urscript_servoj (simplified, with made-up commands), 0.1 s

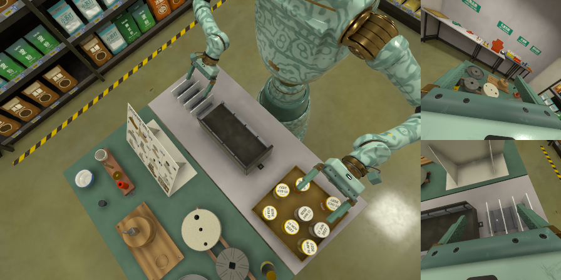R joints 30 46 -60 131 36 -100 -80, 421 -187 181, 69 0 -72, 0 -100 0, 110. L joints -25 56 34 127 39 -33 -120, 469 466 414, 99 2 -10, 5 -95 30, 110. Torso joints 430. Base. Camera 656 395 1173, -11 -33 -94, -76 64 -13
right: servoj([0.5159, 0.8044, -1.0457, 2.2913, 0.6221, -1.7432, -1.3967])
right: rq_move(0)
left: servoj([-0.4352, 0.9839, 0.5903, 2.2129, 0.6782, -0.5726, -2.0901])
left: rq_move(0)
set_torso([0.430])
set_base([0.000, 0.000, 0.0000])

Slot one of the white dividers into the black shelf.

right: servoj([0.5166, 0.8035, -1.0448, 2.2921, 0.6241, -1.7464, -1.3961])
left: servoj([-0.5224, 0.9662, 0.6287, 2.2200, 0.9159, -0.8440, -2.2124])
set_base([0.000, 0.000, -0.0005])
